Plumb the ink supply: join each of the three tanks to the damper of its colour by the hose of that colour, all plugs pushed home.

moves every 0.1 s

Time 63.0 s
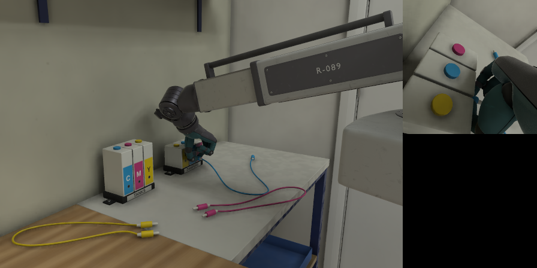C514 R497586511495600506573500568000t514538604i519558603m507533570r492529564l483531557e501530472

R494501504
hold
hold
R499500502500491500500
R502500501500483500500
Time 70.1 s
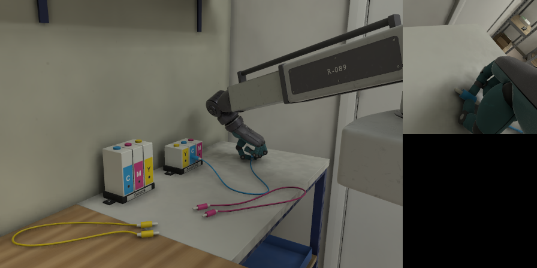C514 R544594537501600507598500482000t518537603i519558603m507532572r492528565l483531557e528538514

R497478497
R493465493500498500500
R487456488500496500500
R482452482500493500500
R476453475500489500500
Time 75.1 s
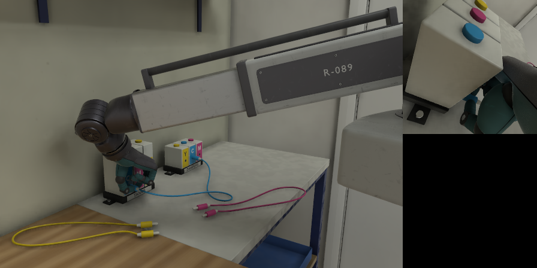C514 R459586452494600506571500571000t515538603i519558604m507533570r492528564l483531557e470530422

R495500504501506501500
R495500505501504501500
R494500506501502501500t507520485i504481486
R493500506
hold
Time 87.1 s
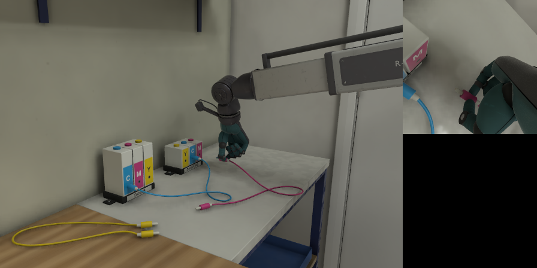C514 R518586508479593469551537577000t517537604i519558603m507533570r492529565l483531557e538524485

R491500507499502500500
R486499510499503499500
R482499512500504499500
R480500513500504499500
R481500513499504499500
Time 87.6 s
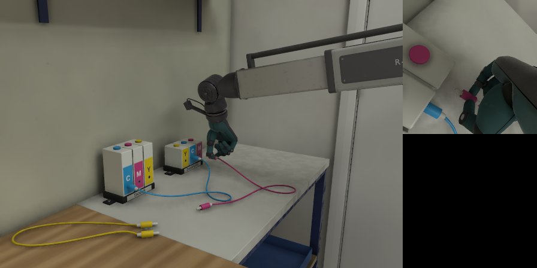C514 R509586513479593469557537573000t517537604i519558603m507533570r492529565l483531557e528524491

R485500511499503500500
R489500508
R493499506
R496499504500501500500
R497500503500503499500
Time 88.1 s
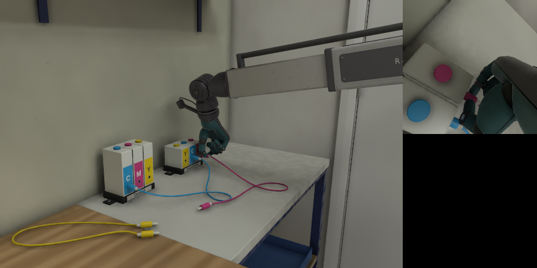C514 R505586517478593469559537571000t517537604i519558603m507533570r492529565l483531557e522524495

R496500503499505499500
hold
hold
hold
R498500502499503499500
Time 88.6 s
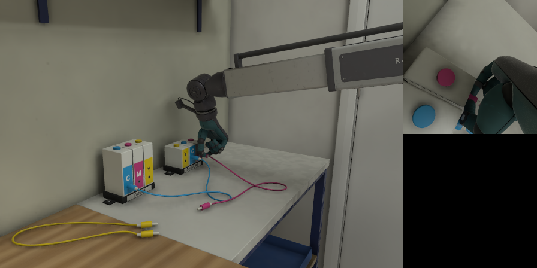C514 R504586517478593470563538568000t516537604i519558603m507533570r492529565l483531557e521524496

R497500503499505498500
R496500504499505498500t506520485i504482488r499500498
R495500504498505498500
R494500504498505498500
R493500505499504499500
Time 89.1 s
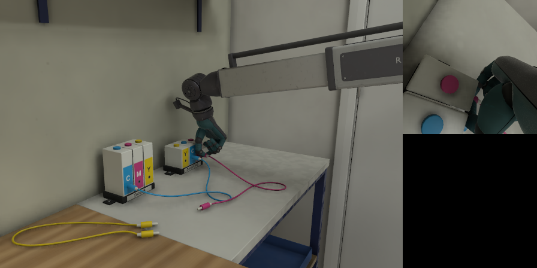C514 R503585518478593470570537561000t514538603i519558604m507533570r492529564l483531557e517524498

R493500505
R494500505
R495500504
Ri505481486
hold
R496500504t506519487i505481485
R496500504500498500500
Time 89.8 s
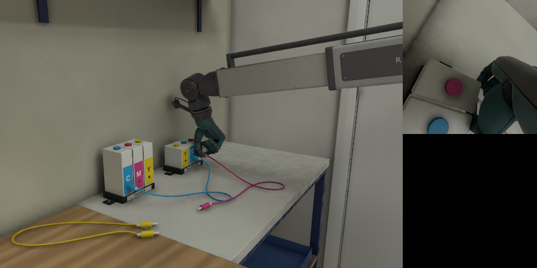C514 R502585518478593470571537560000t513538603i519558604m507533570r492529564l483531557e516525499

R499500502502491503500
R503501500503485505500
R504501500502488504500
R504500499
hold
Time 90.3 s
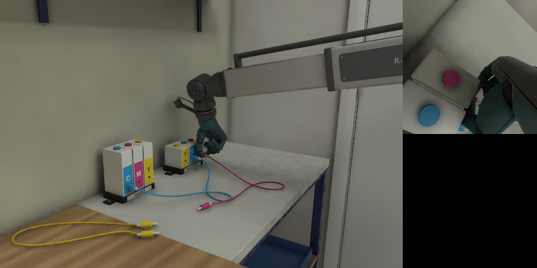C514 R503586518478593470559538572000t516538604i519558603m507533570r492529564l483531557e521524496

hold
R499500502500502499500
R496500504499503499500t502516490i503486490r500500499
R497500503499502499500t501505497i501495497
R499499501t502499500i500501500r499500500l499500500
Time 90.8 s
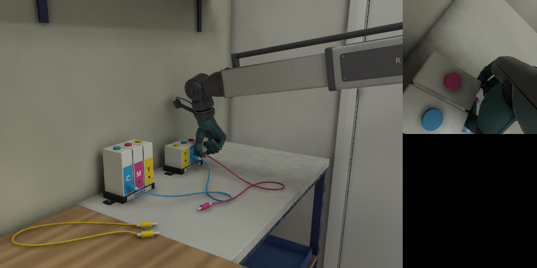C514 R502586518478593469561537570000t514537604i519559604m507533570r492529564l483531557e519524497

R502494501r499500500l499500500
R504487500500499500500t502499500r500500499l501500500
R506479496501494500500t501498500i500500499r501500500l501500500
R508475489503488499500t500496500i499503500m500500503r500500503l501500502
R508478478505481498500t501493500i499506501m500501510r500501507l500500507
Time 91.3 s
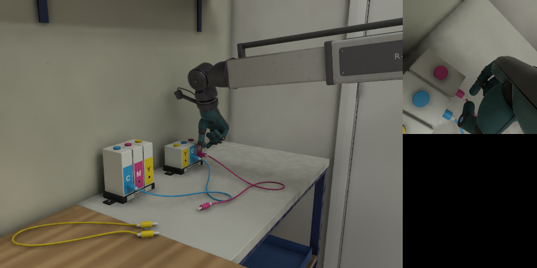C514 R505576515483594470552534578000t517534604i518562604m507533572r492528566l482531558e522517493

R506482467507475498500t501493502i499507502m500501507r500501505l500500509
R504490455508471499500t500496500m499503510r500503506l500500505
R503497445508470500500t500498500m499502507r499502505l500500505
R502502440507471501500m499502507r499501503l500500505
R501504438507472501500m500501503r500501503
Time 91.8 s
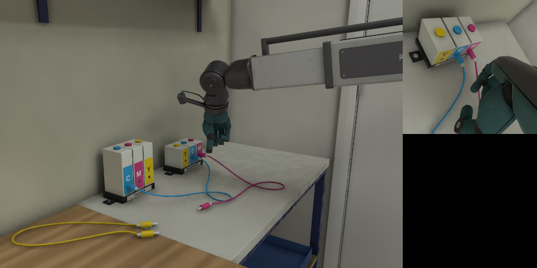C514 R506573487498598480504520598009t517528604i518568605m506535585r491531575l482531567e531515463

R501507437507472502500m500501503r500500502l500501502
R501509437506472504500r500500502l501501502
R500512441506471505500
R500514446505470505500l500501502
R499515457504472505500
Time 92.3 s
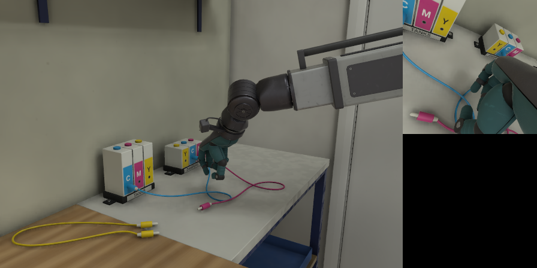C514 R506579455499600493451506587009t517528604i518568605m506536587r491532578l482532570e546521433

R499515468503475505500
R499512482502482505500
R499508492500489504500
R499504498499495502500
hold
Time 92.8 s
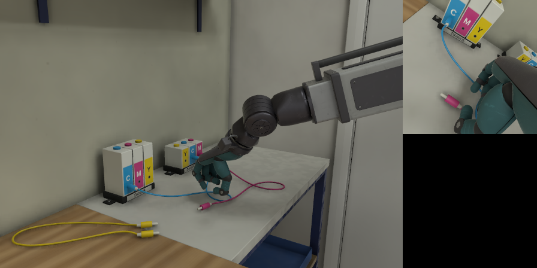C514 R505584448495600496431500573009t517528604i518568605m506536587r491532578l482532570e553527427

hold
hold
R499502501
R497506500
R496512498500501500500
R495519497
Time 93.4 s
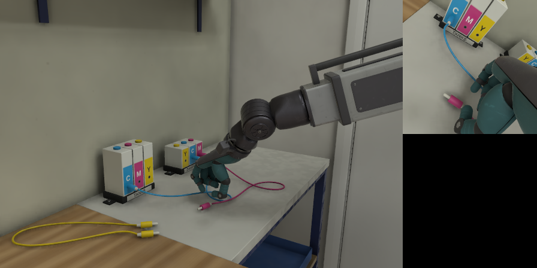C514 R504587447495600495432500573009t517528604i518568605m506536587r491532578l482532570e552529427

R496521498
R498518500
R500511502
R500506502
R501504501
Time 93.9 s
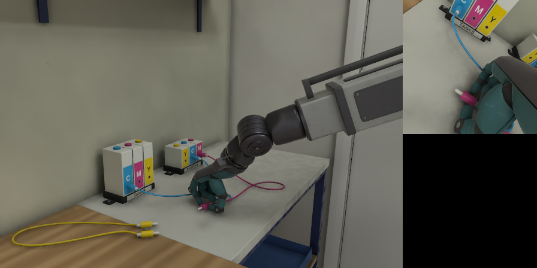C514 R502594446495600496432499573009t517528604i518567604m506536587r491532578l482532570e550535426

hold
R501503501499501499500t500503500i500497500
Rt500505500
Ri500496500
Ri500496501
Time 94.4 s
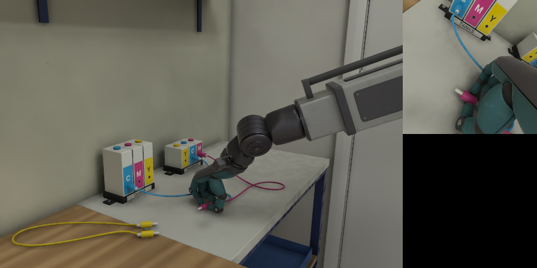C514 R503594446495600495432500574004t517532603i518564604m506536587r491532578l482532570e550535426

hold
Rt500502501i500496501
Rt500502501i500496500
Rt500503501i500496500
Rt501502499i501497499m500500499
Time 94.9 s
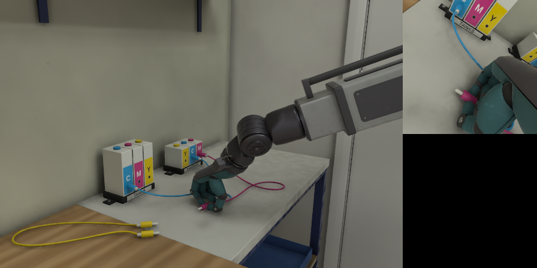C514 R503594446495600495432500574000t517534604i519559604m506536587r491532578l482532570e550535426

Rt501510494i502490493m500499496r500499496l501500497
Rt503518489i504484488m500498496l502499496
R500502501t502519488i504482487m500498496r500499496
R500502501t502520489i504481487m500498496r500499496l502500496
Rm500498496r500499496l502500496
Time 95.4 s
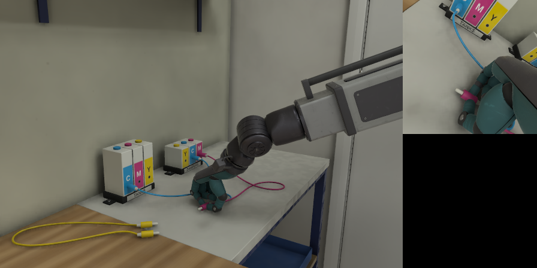C514 R503595446495600495432500574000t517537602i519557602m506534582r492530574l483531565e550536426

R500503502t503519488m500499496r500499496l501499496
Ri504481486m500499496r500499496l501499496
Rm500499496r500499496l500500497
Rm500499496r500499496l500500497
Rm500499496r500499496
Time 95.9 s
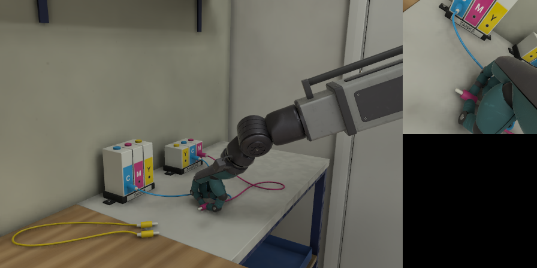C514 R503595446495600495432500574000t518537603i519557603m507532575r492529568l483530559e550536426

Rm500500496r500500496l500501498
hold
R500499502
R499491502m500501498r500500497
R497479502499504499500
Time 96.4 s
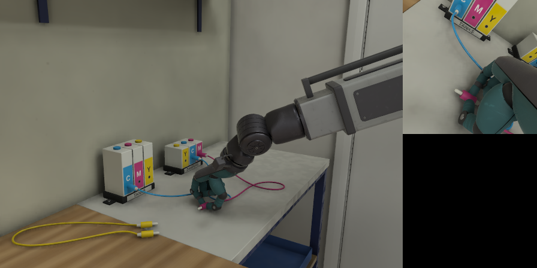C514 R503594446495600495432500574000t518537604i519557603m507532571r492529565l483531557e550534426

R495469501498509498500
R491467502496516498500t503520486
R486469503495523497500
R482478503493528496500
R478489504492531496500
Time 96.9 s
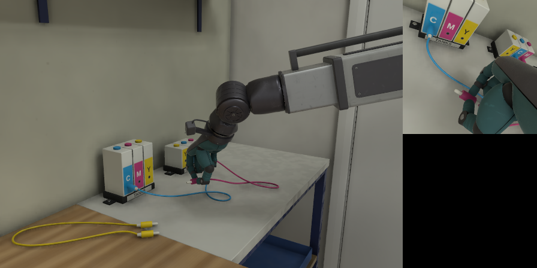C514 R497578447497599488461510592000t518537604i519557603m507533570r492528564l483531556e537520425

R476498505491533497500
R475505505490533498500
R476510506490533499500
R478513506491533500500
R481514506491531502500
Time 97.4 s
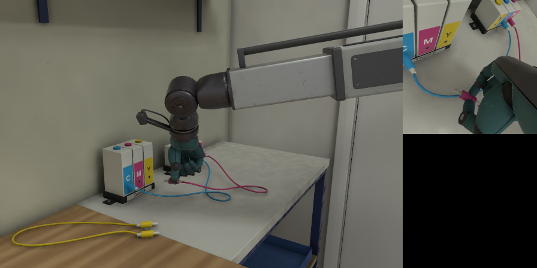C514 R485580449489596476516526595000t517537604i519557603m507533570r492528564l483531556e512521430

R484514506492527503500
R489511505494521502500
R493508504496515501500
R497504503498508501500
hold
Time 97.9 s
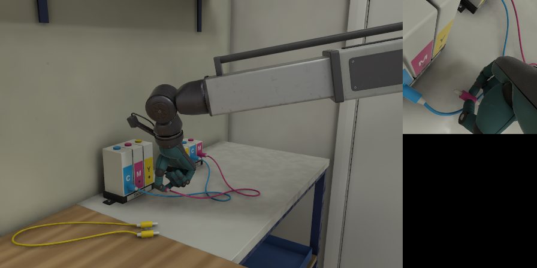C514 R477586451474593473551537577000t517537604i519557603m507533570r492528564l483531556e504525436

hold
hold
R497500503500501500500t503520484i504482486
R493500506
R488499510499502499500
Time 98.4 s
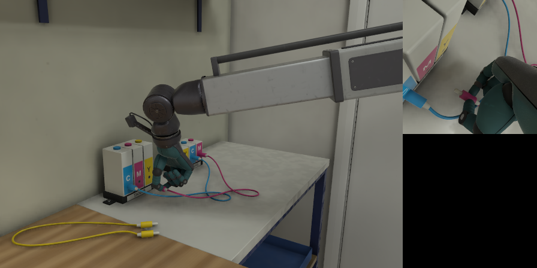C514 R475586452474593473553537576000t517537604i519557603m507533570r492528564l483531556e502525437

R485498512499503499500
R483499512500504499500
R484499512500503500500
R487499510499502500500
R491499508
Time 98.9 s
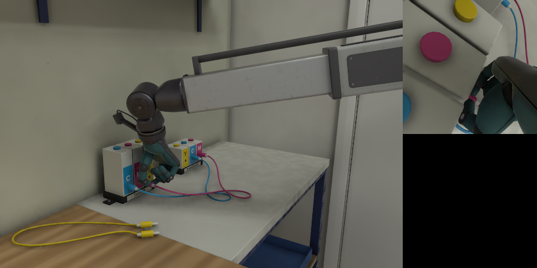C514 R467585458474593473557537573000t517537604i519557603m507533570r492528564l483531556e493524442

R494499505
R495499504500501500500
R496499503500503500500
R497499503499505499500
R498500503
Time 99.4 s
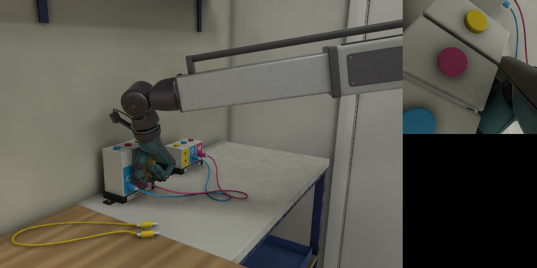C514 R465585459473593474561538570000t517537604i519557603m507533570r492528564l483531556e489524444

hold
hold
R498500503500502499500
R496500504500504499500
R495500504500506500500
